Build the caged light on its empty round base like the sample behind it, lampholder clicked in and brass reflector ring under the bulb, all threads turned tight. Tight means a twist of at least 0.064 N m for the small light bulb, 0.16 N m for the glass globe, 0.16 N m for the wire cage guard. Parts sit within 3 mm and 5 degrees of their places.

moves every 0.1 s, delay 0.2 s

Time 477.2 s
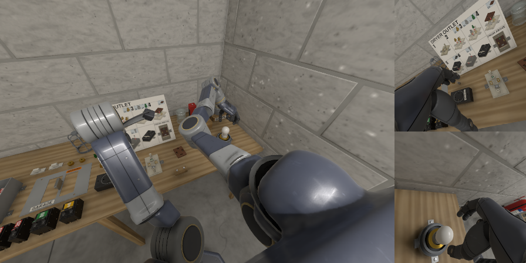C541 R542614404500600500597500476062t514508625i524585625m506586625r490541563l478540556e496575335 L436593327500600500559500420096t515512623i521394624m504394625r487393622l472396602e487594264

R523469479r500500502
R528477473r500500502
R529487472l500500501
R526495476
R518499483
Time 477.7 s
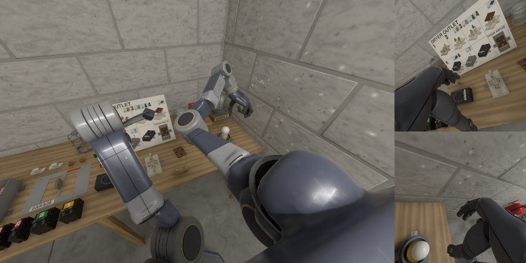C541 R555599393499600501597501476061t515509625i524585625m506586625r490541566l479539559e493572333 L436593327500600500559500420096t515512623i521394624m504394625r487393622l472396602e487594264

R511500489
R504499494
hold
hold
hold
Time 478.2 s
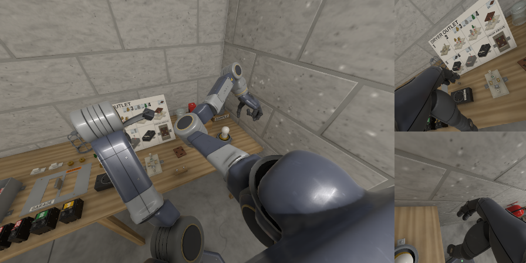C541 R560599388500600500597501476061t515509625i524585625m506586625r490541566l479539560e492574333 L436593327500600500559500420096t515512623i521394624m504394625r487393622l472396602e487594264

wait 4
R499499499 B500499501
B502493506
B506484515
B510474524
B514464531
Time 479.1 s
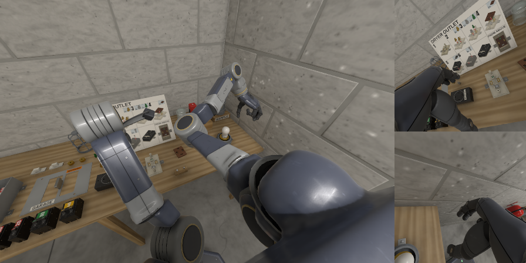C541 R560598389500600501597500476061t515509625i524585625m506586625r490541566l479539560e493574335 L436592328500600500559500420096t515512623i521394624m504394625r487393622l472396602e488594267

B517457538
B519452544
B520448548
B521446550
B522446550
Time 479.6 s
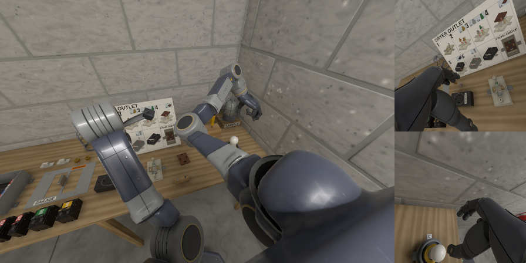C541 R560599389500600500597500476061t515509625i524585625m506586625r490541566l479539560e492574336 L436593328500600500559500420096t515512623i521394624m504394625r487393622l472396602e488594267

B521448548
B520451544
B517456540
B514463534
B511471527
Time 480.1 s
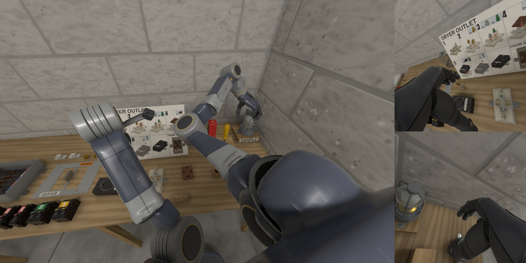C542 R560599388500600500597500476061t515509625i524585625m506586625r490541566l479539560e492574332 L435593327500600499559500420096t515512623i521394624m504394625r487393622l472396602e486594263

B508481518
B504491509
hold
hold
hold
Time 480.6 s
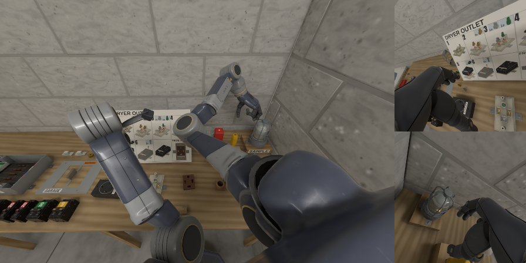C542 R560599388500600500597500476061t515509625i524585625m506586625r490541566l479539560e491574331 L435593326500600499559500420096t515512623i521394624m504394625r487393622l472396602e487594263

hold
R502501501
hold
hold
hold
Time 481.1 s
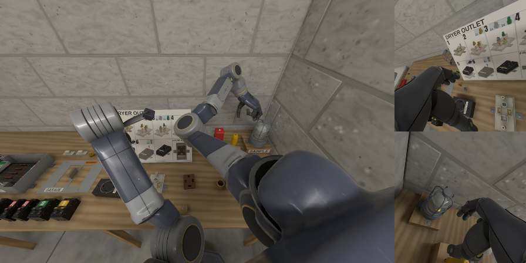C541 R560599389500600500597500476061t515509625i524585625m506586625r490541566l479539560e493574333 L436593327500600500559500419096t515512623i521394624m504394625r487393622l472396602e487594264

hold
R499498498500498500500t500499500i500501500
R496494500500489500500
R492490502500479500500t500498500i500502500m501502500
R484491505500469500500
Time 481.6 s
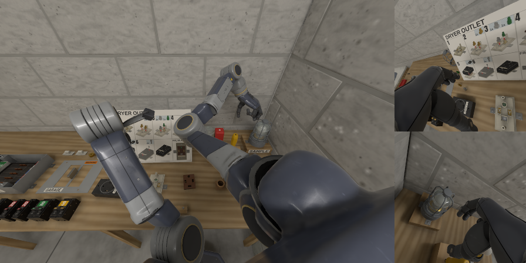C541 R560598389500600500598500480062t515508625i524585625m506586625r490541566l479539560e491574332 L436593327500600500559500420096t515512623i521394624m504394625r487393622l472396602e487594264

R478495507501463500500t500497500i500502500m500503500e478500483
R476499508501460500500i500502500e478497482
R475502508500460500500t500497500i500503500m500502500e482496484
R476503509500460499500i500502500e486495487
R476504509500459499500t500498500i500502500m500502500
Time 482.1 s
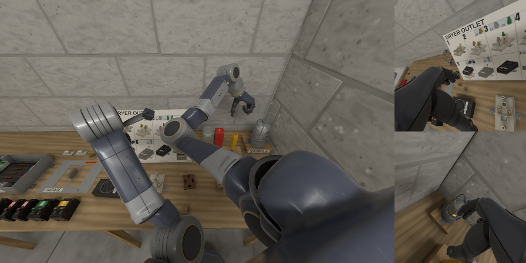C541 R548596394499600500587501550068t515505625i524589625m506589625r490541566l479539560e481573324 L436593327500600500559500420096t515512623i521394624m504394625r487393622l472396602e487594264

R476505508500459500500
R476506508500460500500t500497500i500502500m500503500
R476507508500460500500i500502500m500502500e502488504
R477507508500459500500t500497500i500503500m500503500
R477508508501459500500
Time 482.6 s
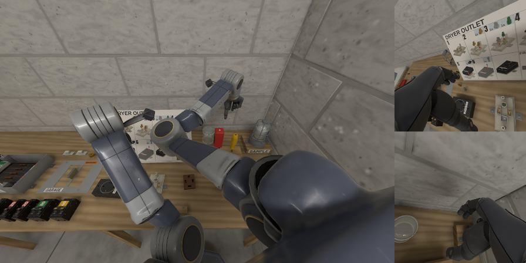C541 R536599399500600499534501594074t515502625i524591626m506591625r490541566l479539560e478568322 L436593327500600500559500420096t515512623i521394624m504394625r487393622l472396602e487594264

R479511508501460500500t500498500i500502500m500502500
R479514507500460500500e518498516
R480515506500459500500t501498500i500502500m500502500e522499518
R483517505500459500500e526501520
R485521504500460500500t500498500i500503500m500503500e527504519
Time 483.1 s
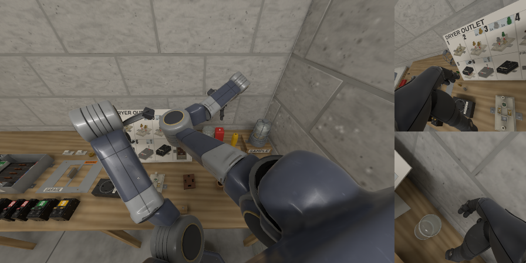C541 R524606404500600500458500591079t514499625i524594626m506594625r490541566l479539560e486566329 L436593327500600500559500420096t515512623i521394624m504394625r487393622l472396602e487594264

R487522503500460500500m500502500
R490522503500460501500t500498500i500502500m500502500
R493524501500460501500
R496525500501461500500t500498500i500501500m500502500
R497521499501467500500e538505513
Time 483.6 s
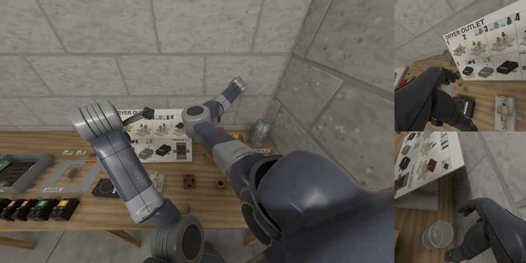C541 R516617407500600499406500534086t515496625i524598626m506597625r490541566l479539560e504570339 L436592327500600500559500420096t515512623i521394624m504394625r487393622l472396602e487594264

R498515498500475501500
R499507498500486500500
hold
hold
hold
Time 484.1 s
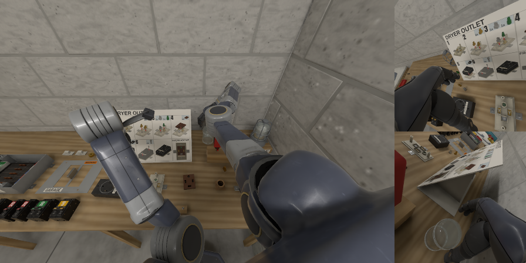C541 R515627407500600499401500487089t515495625i524598626m506599625r490541566l479539560e517572343 L436592327500600500559500420096t515512623i521394624m504394625r487393622l472396602e487594264

hold
hold
R500507498
R499516498
R499520498t500505501i499498500m500497500r500500499l500500499
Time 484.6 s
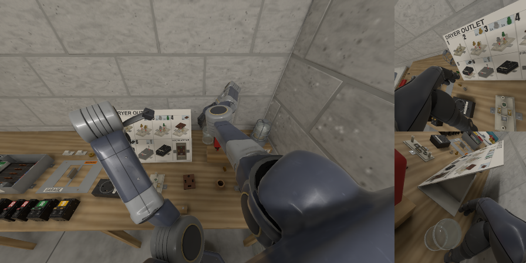C541 R515628407500600500401500488089t515495625i524598626m506599625r490541566l479539560e517573343 L436592327500600500559500420096t515512623i521394624m504394625r487393622l472396602e487594264

R500520498t500502500i500499500m500499500l501500500
R500518498t500505501i500498500m500498500
R500515498t500500499i500498500m500497500
R500509498t500502499i500496500m500495500
Ri500496500m500495500
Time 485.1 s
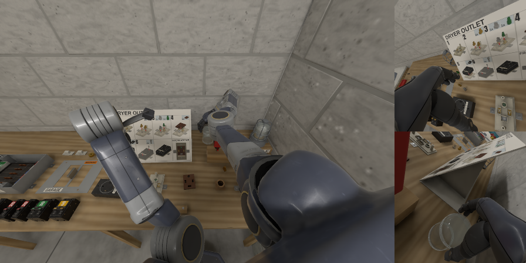C541 R515639408500600500401500488082t515499625i524596626m506596625r490541566l479539560e520578343 L436592327500600500559500420096t515512623i521394624m504394625r487393622l472396602e487594264

R499500498t500504500i500496500m500495500
Rt500506500i500496500m500495500
Rt500506500i500496500m500495500
Rt500505500i500496500m500495500
Rt500499500i500501500m500500499
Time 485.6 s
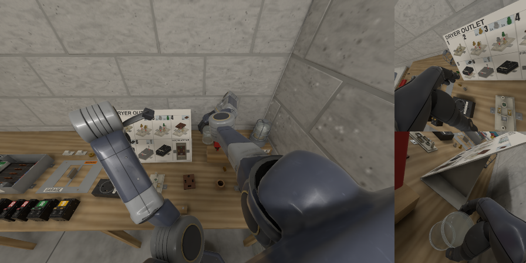C541 R515640408500600500401500488070t515504624i524589625m506588625r490541566l479539560e520578343 L436592327500600500559500420096t515512623i521394624m504394625r487393622l472396602e487594264

Rt500510500i500496500m500496499l500500499
Rt501521499i499491500m500491499r500500497l500500498
Rt501529498i499487500m500487499l500500497
Ri499487500m500487499r500500497
Rt501528497i499486500m500485498r500500497l501500497
R499498497
R499497497r500500497l501501498
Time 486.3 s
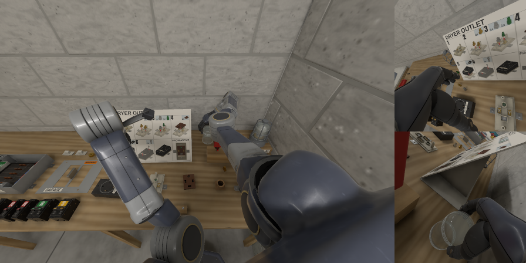C541 R515640408500600500401500488066t515507625i524589625m506588625r490541562l479539556e520578343 L436592327500600500559500420096t515512623i521394624m504394625r487393622l472396602e487594264

Rr499500497l500500498
hold
Rr500501497l500500498
hold
R500494498
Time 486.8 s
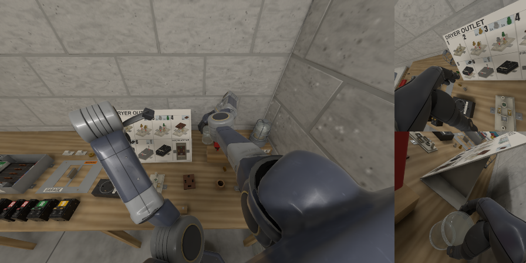C541 R515640407500600500401500488066t515507625i524588626m506588625r490540558l479539553e519578343 L436592327500600500559500420096t515512623i521394624m504394625r487393622l472396602e487594264

R500487498t502527497r499501499l500501499
R499476497
R499465497
R499459497r500502499l500501500e496479503
R500458497500499500500e499477502
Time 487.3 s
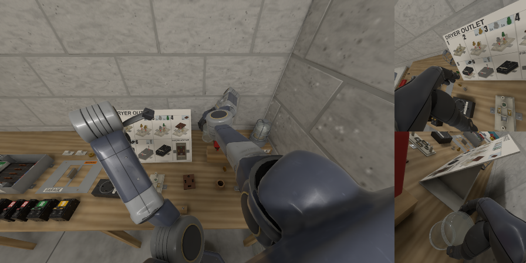C541 R515630407500600500401500488066t515507625i524588626m506588625r490542557l479540551e517574343 L436592327500600500559500420096t515512623i521394624m504394625r487393622l472396602e487594264

R500465498
R500476498500500500500
R500486498
hold
hold
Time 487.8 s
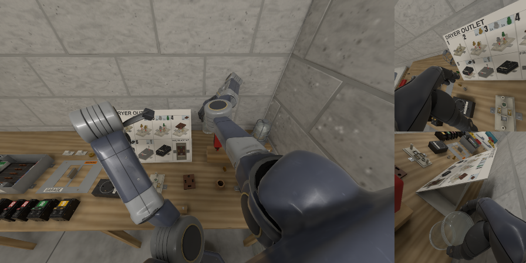C541 R515615407500600500401500488066t515507625i524588626m506588625r490543556l478541551e516566343 L436592327500600500559500420096t515512623i521394624m504394625r487393622l472396602e487594264

hold
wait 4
R500497497 L500498498
R500493497e503494501 L500494498e499494501
R500488498e503488501 L500488498e499488500
R500482498e503483501 L499483498e499483500
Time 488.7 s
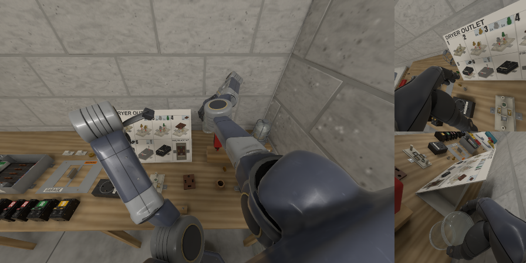C541 R515615407500600500401500487066t515507625i524588626m506588625r490543556l478541551e516567343 L436592327500600500559500420096t515512623i521394624m504394625r487393622l472396602e487595264

R500478497e503480501 L499479498e499480501
R499473497e503478501 L500475498e499476503
R499473498e503478501 L500474498e499476503
R500476498e503479501 L500477498e499478502
R500480498e503481501 L500481498e499481500
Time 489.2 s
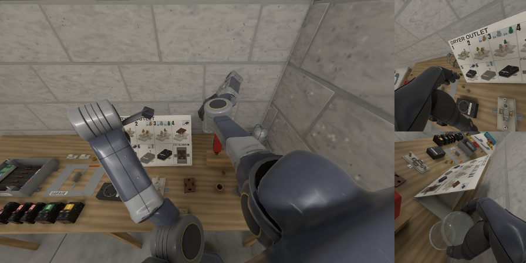C541 R515613407500600500401500488066t515507625i524588626m506588625r490543556l478541551e516565343 L436591327500600500559500420096t515512623i521394624m504394625r487393622l472396602e487593265

R500478498e503480501 L500480498e499480500
R500477497e503478501 L500478498e499478501
R500477497e503478501 L500478498e499478501
R499478497e503479501 L500479498e499479501
R499479498e503481501 L499481498e499480500
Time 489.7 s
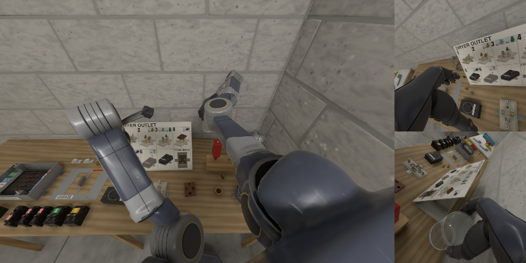C541 R515613407500600500401500487066t515507625i524588626m506588625r490543556l478541551e516567343 L436591327500600500559500420096t515512623i521394624m504394625r487393622l472396602e487594265

R499478498e503480501 L499479498e499479501
R500478497e503479501 L500479498e500479501
R500479497e503481501 L500480498e500480501
R500481497e504482501 L500482498e499482500
R500479497e504480501 L500479498e499480501
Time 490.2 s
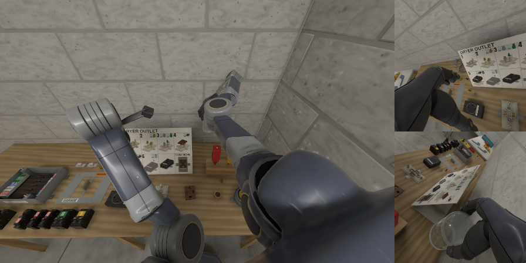C541 R515613407500600500401500488066t515507625i524588626m506588625r490543556l478541551e516565343 L436591327500600500559500420096t515512623i521394624m504394625r487393622l472396602e487593265

R500478498e504480501 L499479498e499480501
R499479498e504481501 L499481498e499481500
R499483497e503482501 L500485498e500483498
R500488497e503486501 L500489498e500487498
hold
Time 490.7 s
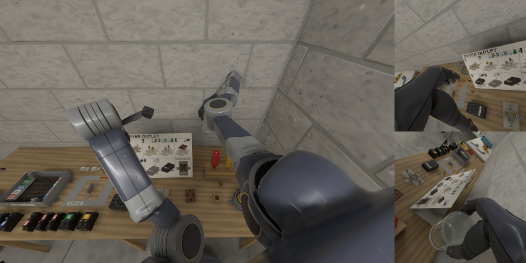C541 R515614407500600500401500488066t515507625i524588626m506588625r490543556l478541551e516566343 L436592327500600500559500420096t515512623i521394624m504394625r487393622l472396602e487594264

Ri498486499
L500499498
hold
hold
hold
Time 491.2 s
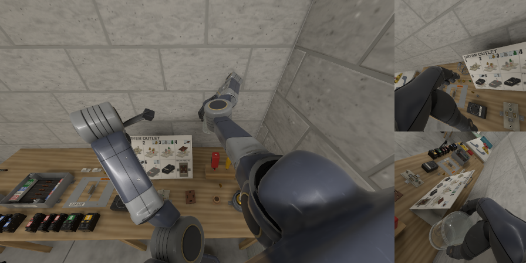C541 R515615407500600500401500488066t515506625i524588625m506588625r490543556l478541551e516566343 L436593327500600500559500420096t515512623i521394624m504394625r487393622l472396602e487594264

B495504495
B486514486
B476525475
B469533466
B464538461
B462540460
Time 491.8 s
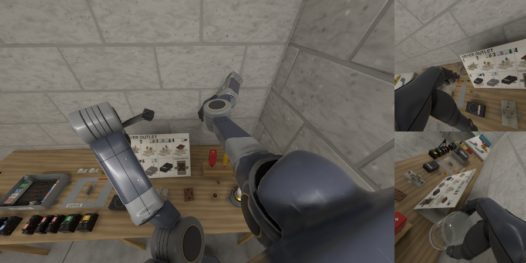C542 R515616405500600499401500488066t515506625i524588625m506588625r490543556l478541551e516566336 L436593325500600499559499419096t515512623i521394624m504394625r487393622l472396602e487594257

B465537462
B471530468
B480521478
B491510490
hold
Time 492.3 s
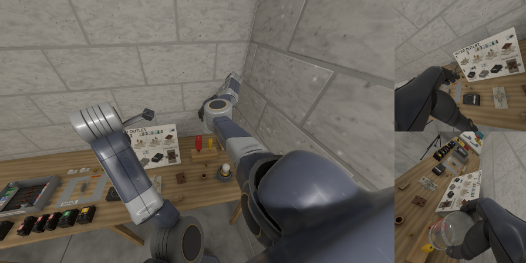C541 R515614409500600501401500488066t515506625i524588625m506588625r490543556l478541551e517567345 L436592328500600500559500420096t515512623i521394624m504394625r487393622l472396602e487594266

hold
hold
hold
hold
hold
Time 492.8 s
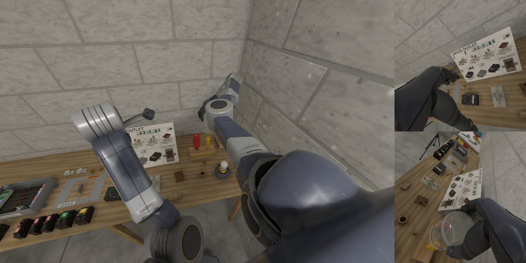C542 R515616407500600499401500488066t515506625i524588625m506588625r490543556l478541551e516566341 L436593327500600499559499420096t515512623i521394624m504394625r487393622l472396602e487594262

hold
hold
hold
R505494493500497500500
R511488483500493500500 L500499497
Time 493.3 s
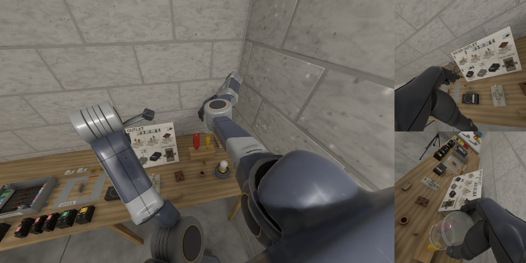C541 R515615407500600500401500488066t515506625i524588625m506588625r490543556l478541551e516566343 L436593327500600500559500420096t515512623i521394624m504394625r487393622l472396602e487594264

R518493473501489500500
R525503466501487500500e491492498
R529513461500485500500e492479498 Le499500501
R531520457499482500500e496479499 Le499498501
R530529459499481499500e500490500
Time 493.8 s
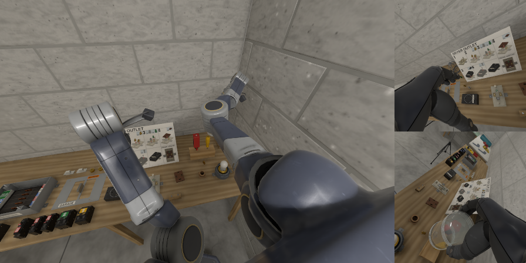C541 R526616394500600501405500467066t515506625i524588625m506588625r490543556l478541551e511562342 L436592327500600500559500420096t515512623i521394624m504394625r487393622l472396602e487594264

R527538464499481499500e505496501
R522546471499480499500e510503503
R516551479499480499500e511516504
R509552487500482500500e511529503
R504548493500484500500t500527496e510533501
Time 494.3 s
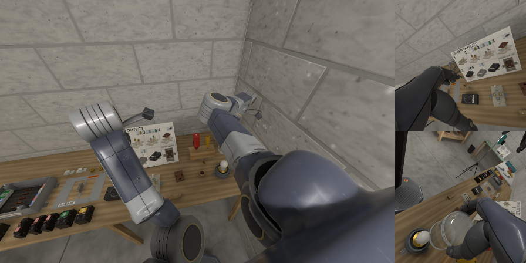C541 R539636377500600500421500438066t515506625i524588625m506588625r490543556l478541551e513562343 L436592327500600500559500420096t515512623i521394624m504394625r487393622l472396602e487594264

R501542496500486499500e512525501
R500536497500489500500e518512502
R500532498501490500500e522508504
R500531498501489500500e519515501
R500527499501491500500e515521498
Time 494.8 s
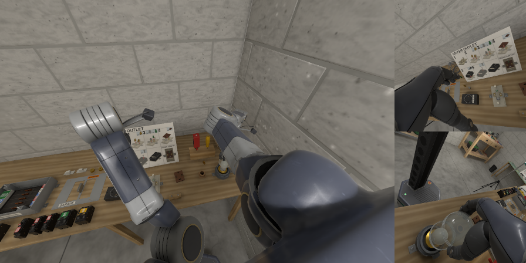C541 R541661375500600499441499419066t514506624i524588625m506588625r490543556l478541551e520574343 L436593327500600500559500420096t515512623i521394624m504394625r487393622l472396602e487594264

R499521498500493500500
R499512497500496500500
hold
R500498498
hold
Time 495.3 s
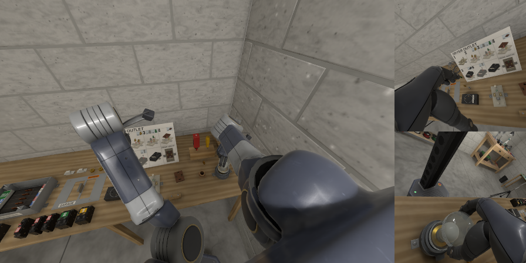C541 R541674375500600500452500412066t514506624i524588625m506588625r490543556l478541551e525582342 L436593327500600500559500420096t515512623i521394624m504394625r487393622l472396602e487594264

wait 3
R500498498t502527497
hold
hold
R502498497503501497500e503484505
R498500495505500497500e506469507
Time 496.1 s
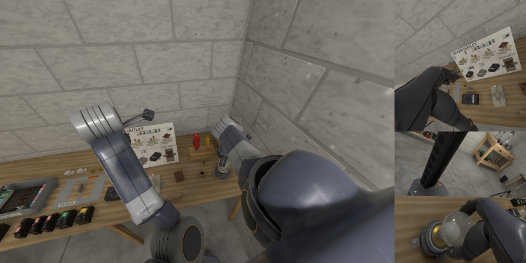C541 R541673375500600500452500412066t515506624i524588625m506588625r490543556l478541551e525582342 L436593327500600500559500420096t515512623i521394624m504394625r487393622l472396602e487594264

R493499495e506478504
R496499496501499499500e502494501
hold
hold
hold
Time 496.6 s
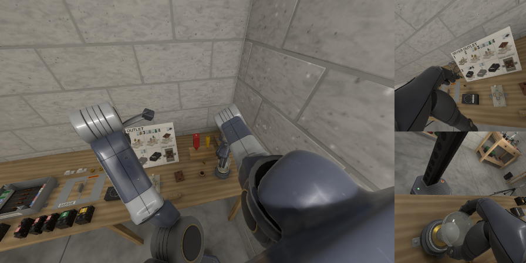C541 R540674374503600505453505412066t515506624i524588625m506587625r490543556l478541551e526572345 L436593327500600500559500420096t515512623i521394624m504394625r487393622l472396602e487594264

hold
R500498499500506500500
R501497499499513501500e505508500
R501497499498515502500
R501498500498515502500e508509499
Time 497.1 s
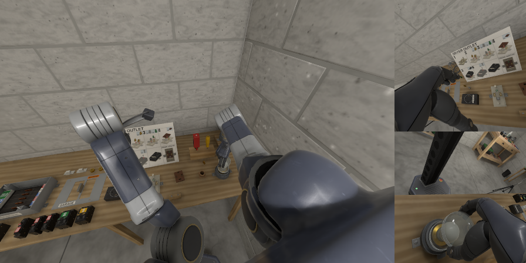C541 R540674374503600503444504417066t515506624i524588625m506587625r490543556l478541551e527573344 L436593327500600500559500420096t515512623i521394624m504394625r487393622l472396602e487594264

R501499500498515502500
R501498499499513502500e504507499
R500498498500508501500
hold
R499498498
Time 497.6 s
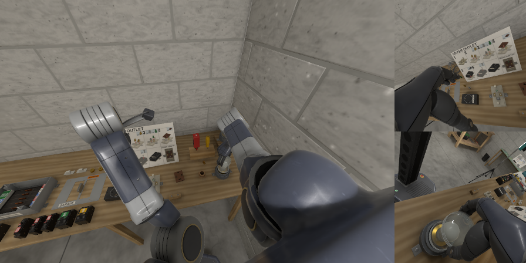C541 R541674375500600500426500433066t515506624i524588625m506587625r490543556l478541551e529576344 L436593327500600500559500420096t515512623i521394624m504394625r487393622l472396602e487594264

hold
hold
R498499496502500498500
R496499495504500496500
R495500495505499495500e479494499
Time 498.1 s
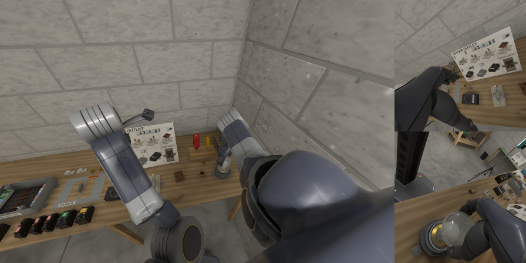C541 R540674375501600501426502433066t515506624i524588625m506587625r490543556l478541551e527575344 L436593327500600500559500420096t515512623i521394624m504394625r487393622l472396602e487594264

R496501495504500495500e479499497
R498502496503500497500e488503498
R499502497501500499500e496506499
R499501497e497507499
R499500497e496505498
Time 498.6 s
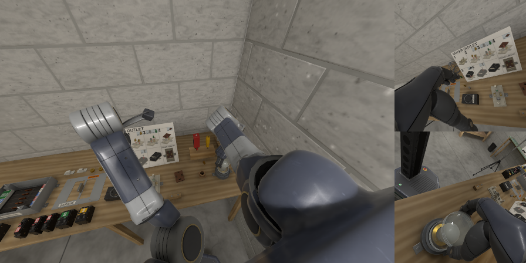C541 R539675374508599507426510433066t515506624i524588625m506587625r490543556l478541551e519574343 L436593327500600500559500420096t515512623i521394624m504394625r487393622l472396602e487594264

R499499497e499506500
R499498498499500501500e503507500
R501499500498500503500e510512500
R503500501497500504500e517514501
R504501502496500504500t503528497
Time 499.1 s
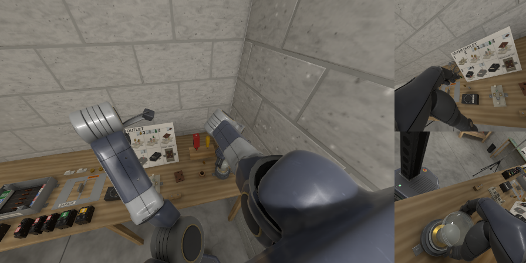C541 R539676374506600505426508433066t515506624i524588625m506587625r490543556l478541551e519577343 L436593327500600500559500420096t515512623i521394624m504394625r487393622l472396602e487594264

R504501502497500504500e519516499
R503502500498500502500e513515498
R501502499499500501500e509511498
hold
R501500498
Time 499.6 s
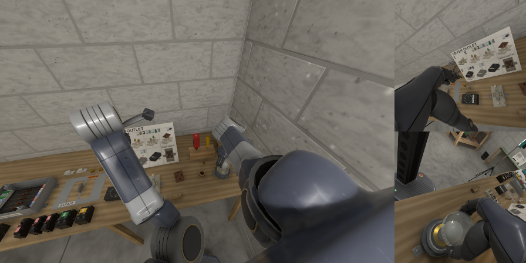C541 R540677375500600500426500433066t516506624i524588625m506588625r490543556l478541551e526584342 L436592327500600500559500420096t515512623i521394624m504394625r487393622l472396602e487594264

hold
hold
R501500499500508500500t500527497i498486500
R501500498500519500500
R501501498500532500500e497494501
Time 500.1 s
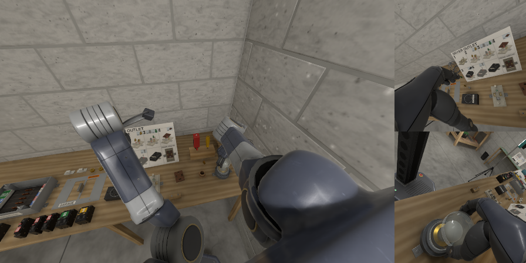C541 R541677375500600500420500440066t515506624i524588625m506588625r490543556l478541551e527583342 L436592327500600500559500420096t515512623i521394624m504394625r487393622l472396602e487594264

R500501499500544500500e489496500
R500501499500549500500e482498498
R500501498500550500500e478497497
R500501498500550500500e476497496
R500501498500550500500e471500493
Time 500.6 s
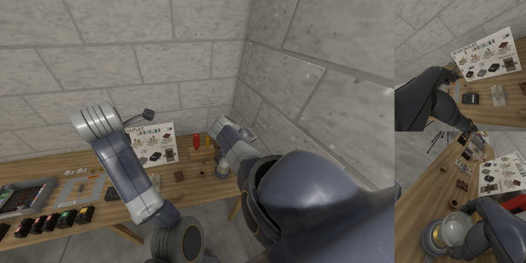C541 R541678375500600500401500510066t514506624i523588625m506587625r490543556l478541551e519581342 L436593327500600500559500420096t515512623i521394624m504394625r487393622l472396602e487594264

R500501498500550499500e466501490
R500501498500550499500e464499488
R500501498500551500500e459504482
R500501498500551500500e454507475
R500500498501550499500
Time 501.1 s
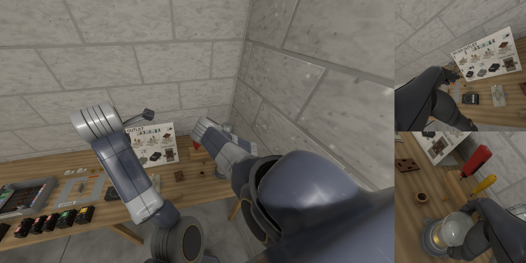C541 R541678375499600499451500587066t514506624i523588626m506587625r490543556l478541551e501580336 L436592327500600500559500420096t515512623i521394624m504394625r487393622l472396602e487594264

R500501498501550499500e472478487
R500501498500550500500
R500500498500550500500
R500500498500550499500t503528497m500487499
R499501498500550499500
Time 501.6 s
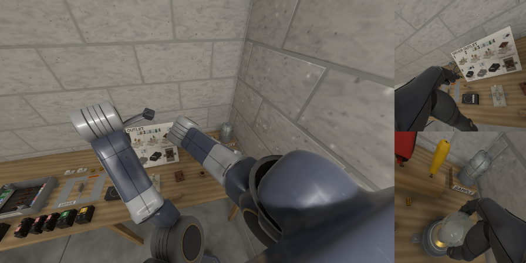C541 R542678375499600500542500591066t514505624i523587626m506587625r490543556l478541551e486571329 L436592327500600500559500420096t515512623i521394624m504394625r487393622l472396602e487594265

R499501498500551500500
R499500499500551500500e503499502
R500500499500550500500e501515500
R500500499500550500500e501529498
R499500499500550500500e507536500
